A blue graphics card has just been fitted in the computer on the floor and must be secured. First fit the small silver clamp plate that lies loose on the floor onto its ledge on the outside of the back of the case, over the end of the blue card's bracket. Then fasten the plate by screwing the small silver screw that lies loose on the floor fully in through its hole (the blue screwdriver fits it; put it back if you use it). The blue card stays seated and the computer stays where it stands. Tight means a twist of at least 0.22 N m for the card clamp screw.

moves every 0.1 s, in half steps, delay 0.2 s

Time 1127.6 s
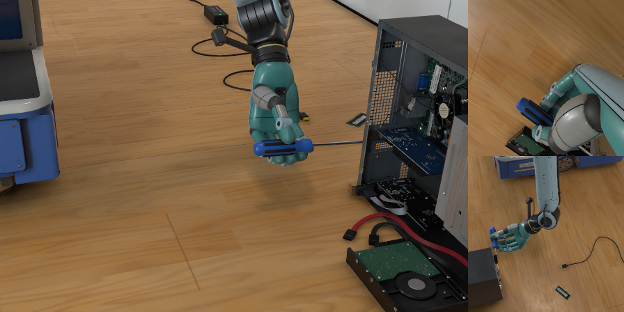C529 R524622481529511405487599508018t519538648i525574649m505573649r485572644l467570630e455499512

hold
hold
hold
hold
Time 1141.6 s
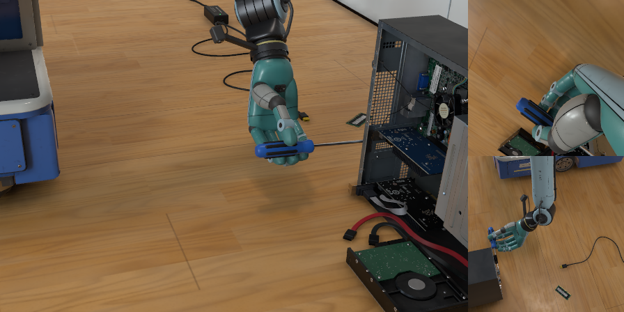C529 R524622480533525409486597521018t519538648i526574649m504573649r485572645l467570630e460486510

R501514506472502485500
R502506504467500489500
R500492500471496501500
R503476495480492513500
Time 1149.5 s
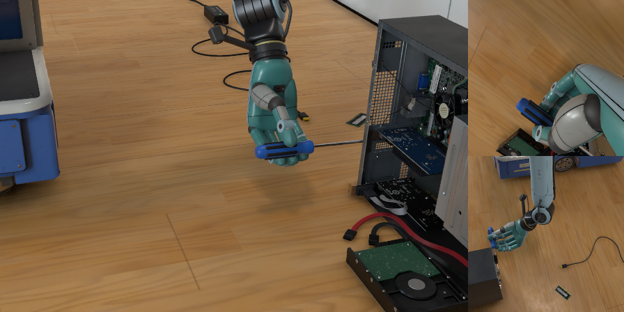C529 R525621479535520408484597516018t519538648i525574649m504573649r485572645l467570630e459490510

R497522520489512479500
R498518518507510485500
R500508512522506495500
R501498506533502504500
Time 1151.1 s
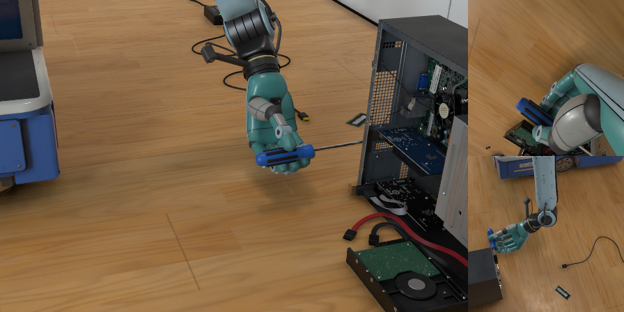C529 R524623480535506406493600504018t518538648i525574649m505573649r485572645l467570630e452501511

hold
hold
hold
R503496495499494502500
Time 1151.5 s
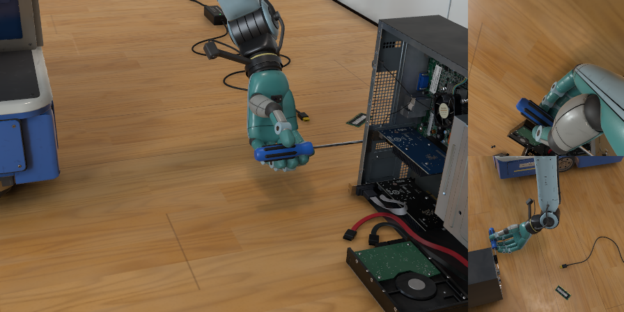C529 R524623481533505406493600503018t518538648i525574649m505573649r485572645l467570630e452501512

R505494489500490504500
R505492489510490506500
R502490492521492511500
R503490495530496512500
R503490499535502512500
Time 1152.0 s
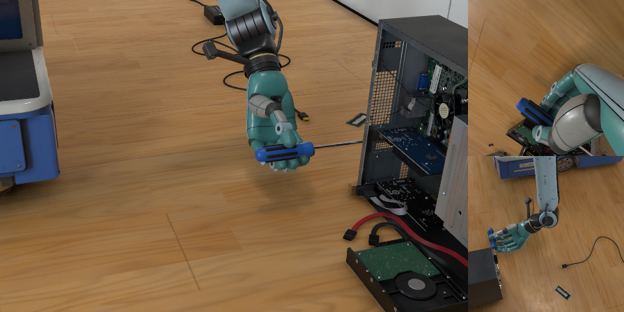C529 R525622479537508407490599505018t518538648i525574649m505573649r485572645l467570630e454496511

R502496513527512505500
R499502525517522499500
R500508526499520494500
R500508519482514491500
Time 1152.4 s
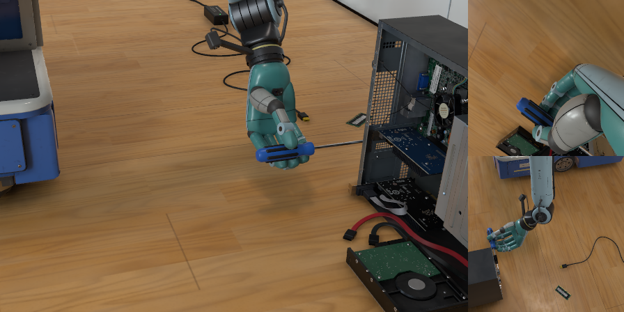C529 R524622480535524409486597520018t518538648i525574649m505573649r485572645l467570630e459487509

R501508510471506489500
R501506506466502491500
R502496501472496499500
R503486495483492508500
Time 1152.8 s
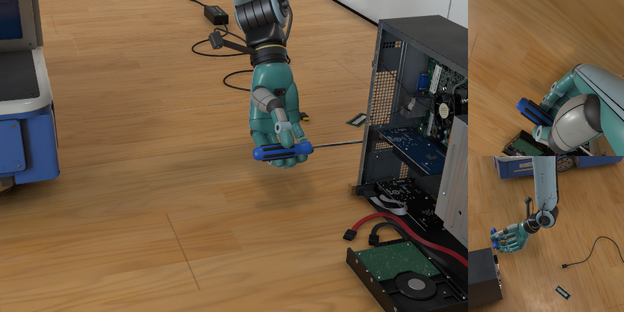C529 R524623482528515405491599513018t518538648i525574649m505573649r485572645l467570630e455498512

R503480495501492514500
R503482495517496515500
R504484498528500512500
R504490498534500509500
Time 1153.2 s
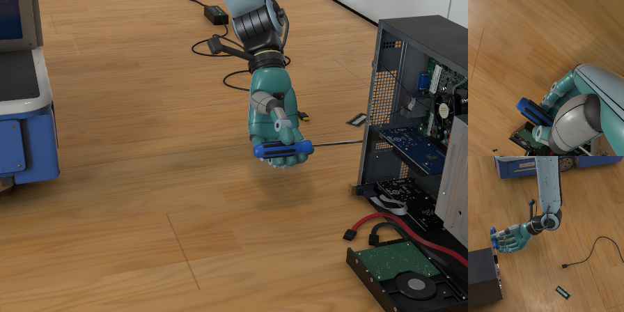C529 R524622481531509405488599505018t518538648i525574649m505573649r485572645l467570630e455498512

R504504493530498497500
R504520490521494485500
R501524494503494480500
R502520497485496482500t497519494
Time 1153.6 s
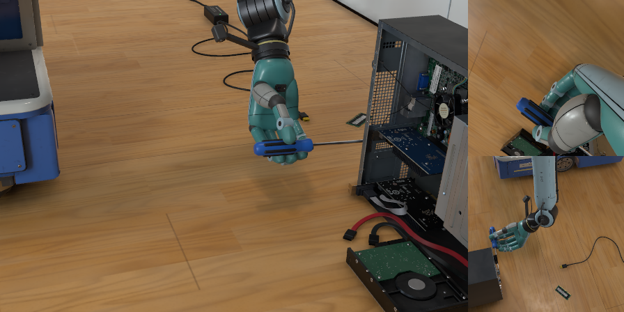C529 R524622481531524408485597520018t518538648i525574649m505573649r485572645l467570630e459487509

R502514501472498485500
R501508503468500487500
R501498506473502495500
R500488507481504505500
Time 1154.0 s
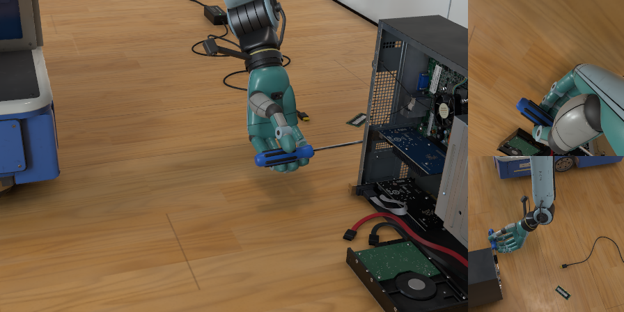C529 R524625480535515407494599514018t518538648i525574649m505573649r485572645l467570630e454496510

R500486507
hold
hold
hold
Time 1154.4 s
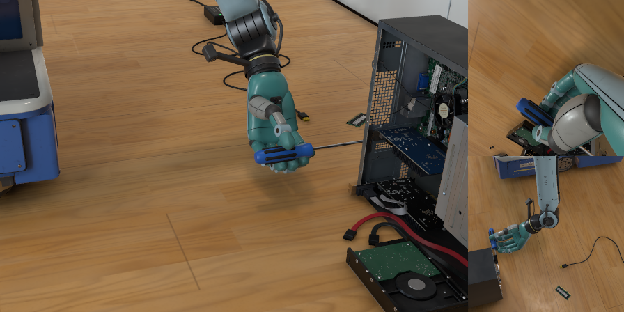C529 R524623481533506406493600504018t518538648i525574649m505573649r485572645l467570630e453501512

hold
R498500499
R494500499
R492500498
hold
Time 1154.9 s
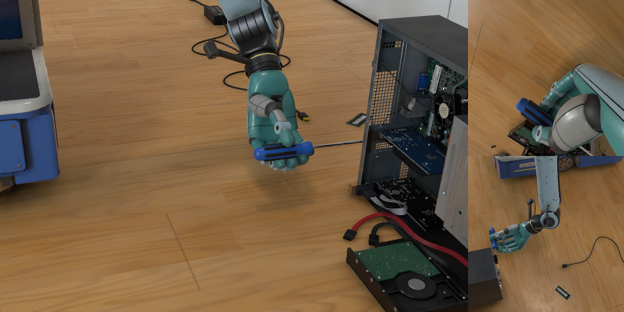C529 R524623481533505406493600503018t518538648i525574649m505573649r485572645l467570630e453501512

Rt499520494i500489497
hold
hold
R500498500
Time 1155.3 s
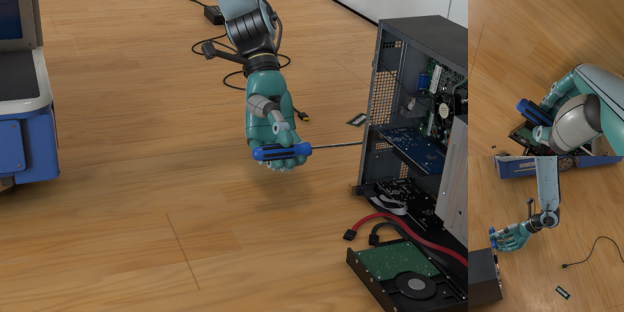C529 R523623480533505406493600503018t518538648i526574649m505573649r485572645l467570630e453500512

R502496501
hold
hold
R500498500
hold
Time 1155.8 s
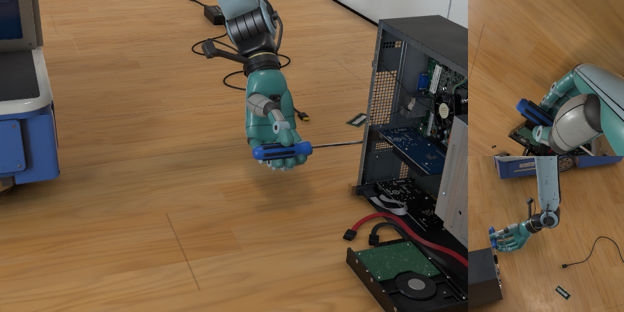C529 R523622481533505406493600503018t518538648i526574649m505573649r485572645l467570630e453500512

hold
R500498500
R500498500498500499500t500520493
hold
R500498500
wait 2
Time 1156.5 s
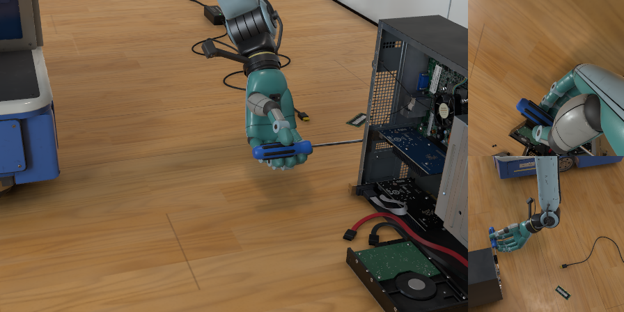C529 R523622480533505406493600503018t518538648i526574649m505574649r485572645l467570630e453500512

hold
hold
R503500499
R504500500
R508500502
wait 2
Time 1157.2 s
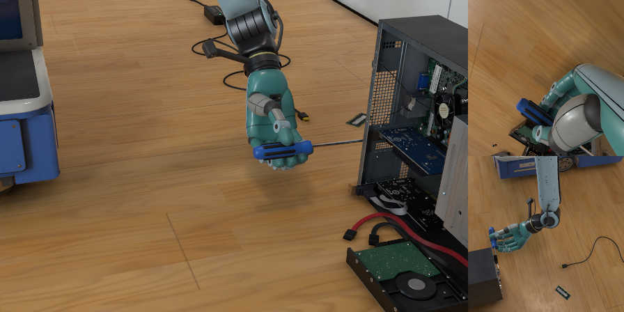C529 R524622481533505406493600502018t518538648i526574649m505574649r485572645l467570630e453500512

hold
hold
R503502507501504498500
R503502514504508498500e490518501
R503500514513508498500e504490498
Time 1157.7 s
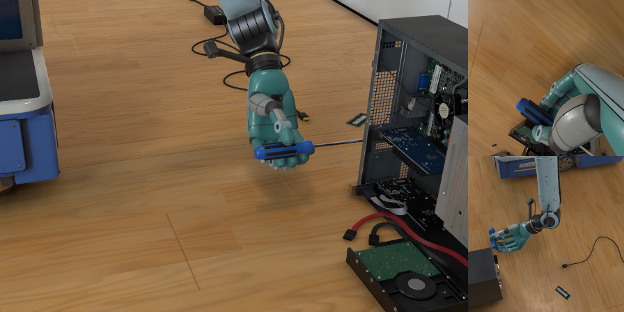C529 R524622481532505406493600503018t519538648i526574649m505574649r485572645l467570630e453501512

R504496509524506503500
R505492503532502506500
R504488498534500509500
R506484487526490511500
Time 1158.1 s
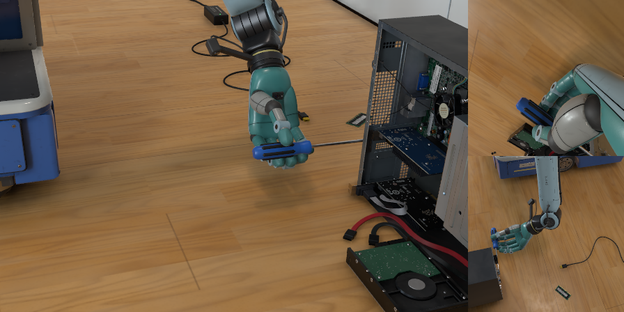C529 R524623482529513405492599512018t519538648i526574650m505574649r485572645l467570630e454497512

R507480476513482513500
R506486478494482506500
R506494487479488499500
R503502495470494491500
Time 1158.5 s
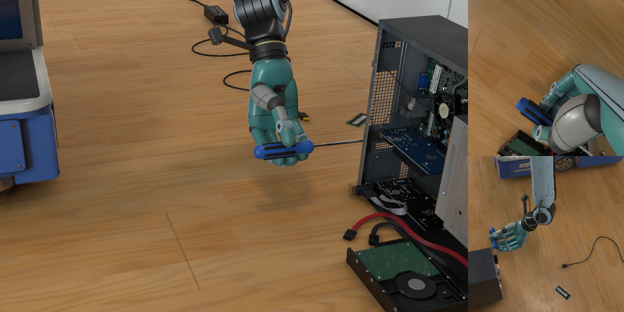C529 R525621480534524409485597520018t519538648i526574650m505574649r485572645l467570630e459486509

R503506502467500489500
R502510515476510485500
R499512528488518485500
R500508526505518491500
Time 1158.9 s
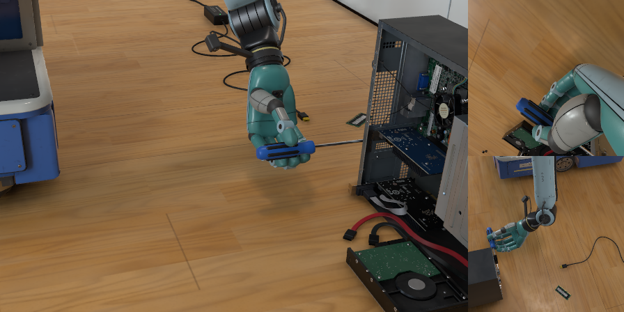C529 R525622479536509407489599505018t519538648i526574650m505574649r485572645l467570630e454497511

R501500517520510498500e522462502
R503494507530504504500e542418493
R504488500535498508500e552398488
R506484487526490511500e547406482
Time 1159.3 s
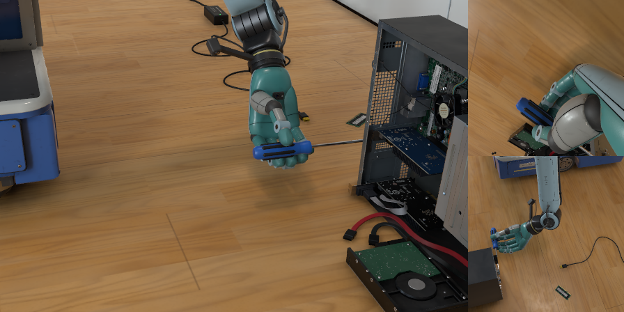C529 R524623482529513405492599511018t519538648i526574650m505574649r485572645l467570630e455497512

R507482476513482513500
R506486478496482507500
R506494487479488499500
R505502496470494491500
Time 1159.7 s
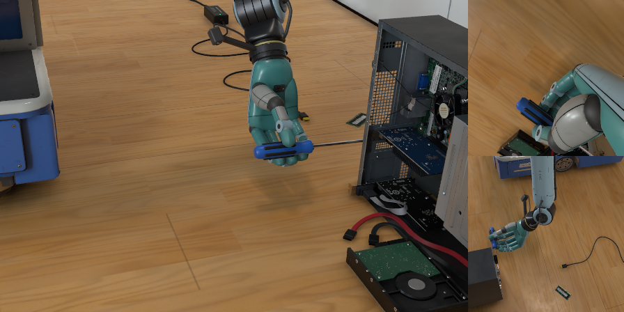C529 R524621480534524409485597520018t519538648i526574650m505574649r485572645l467570630e460485510

R503506502468500487500
R502510515476510485500t500519494m500495499
R499512528488518485500
R500508526505518491500
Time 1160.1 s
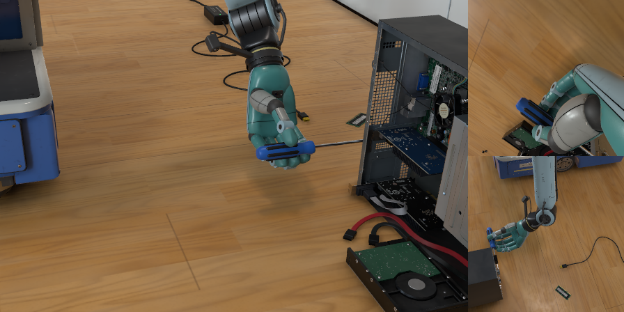C529 R525621479536509407489599505018t519538648i526574650m505574650r485572645l467570630e456496512

R501500517520510498500
R503494507532504506500
R504490500535500508500
R506484487526490511500
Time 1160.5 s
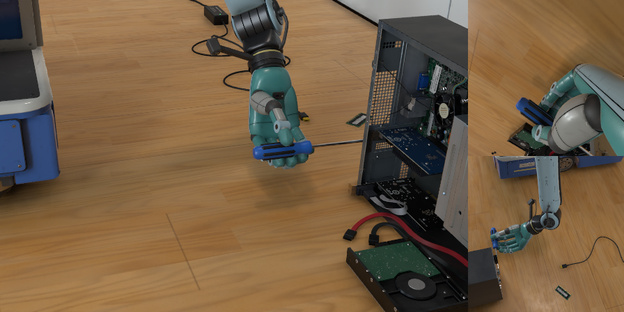C529 R524623482529513405492599511018t519538648i526575650m505574650r485572645l467570630e456496512

R507482476512482512500
R506486478494482506500
R506494487479488499500
R503500495470494491500
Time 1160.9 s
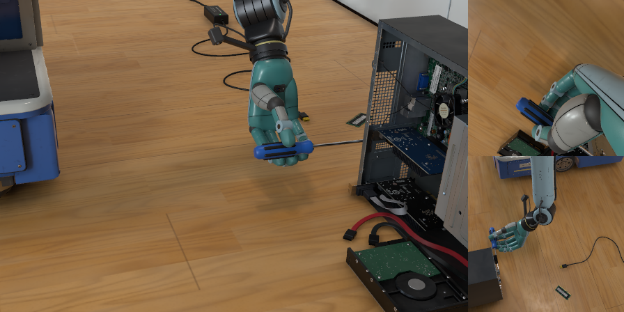C529 R525621480534524409485597520018t519538648i526575650m505574650r485572645l467570630e460485510

R503506502467498489500
R502506508475504487500
R501508514486508489500
R501504514
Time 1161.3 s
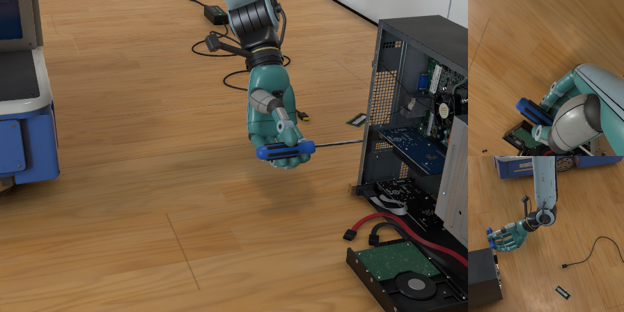C529 R525621479536508407489599505018t519538648i526575650m505574650r485572645l467570630e456496512

R501502510499506494500
hold
hold
hold
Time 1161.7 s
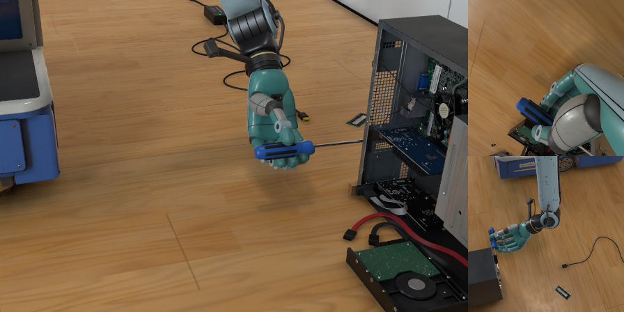C529 R524622481533505406492600503018t519538648i526574650m505574650r485572645l467570630e454500512

R497498501
R496498500t498519494m500494498
R494498499
hold
hold
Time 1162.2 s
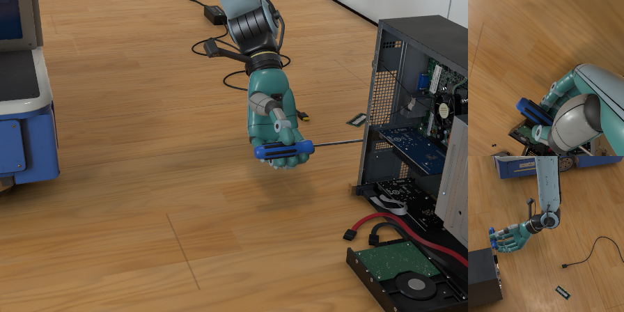C529 R524622481533505406493600503018t519538648i526574650m505574650r485572645l467570630e454499513

hold
hold
R500502500
R499502502
hold
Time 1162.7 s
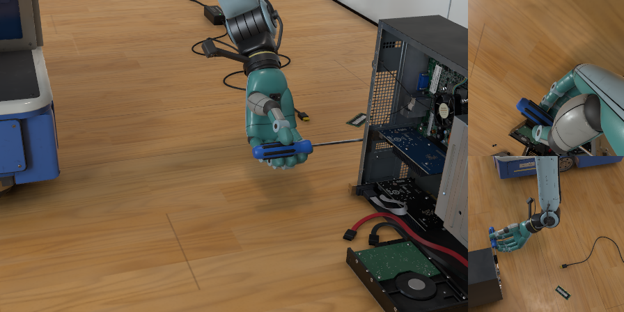C529 R523622481533505406493600503018t519538648i526574650m505573650r485572645l467570630e454499513

hold
hold
R500500500
hold
hold
R502500501502500501500
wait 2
